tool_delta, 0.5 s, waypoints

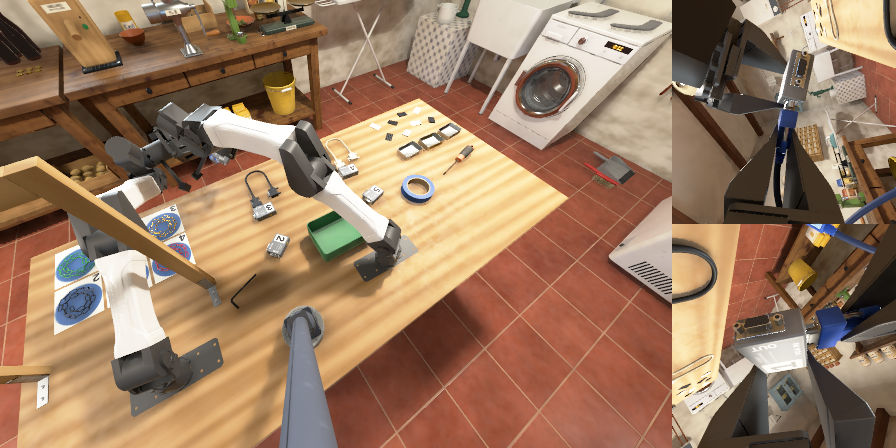R -342 474 590, 2 46 89, -85 -45 26, 44. L -410 467 575, 81 -13 57, -23 83 51, 14. Camera 630, 0 85 52, 100 0 0

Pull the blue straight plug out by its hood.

R503503499499502501495 L499500496500500499496
